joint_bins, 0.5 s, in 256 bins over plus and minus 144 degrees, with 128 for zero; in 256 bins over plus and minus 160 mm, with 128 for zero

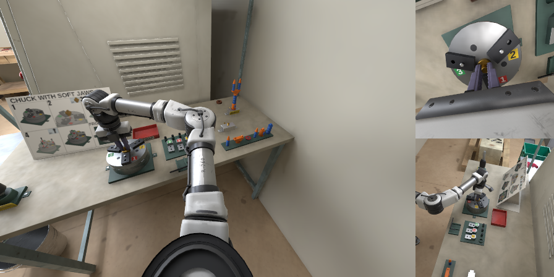R joints 13 100 -87 84 -81 94 -115, 741 284 100, 1 0 -100, 12 -99 0, 13. Torso joints 609. Base. Camera 253 -13 547, 73 -12 -67, -16 -99 0

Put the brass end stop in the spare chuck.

128 128 128 128 128 128 128 70 128 128 128 128
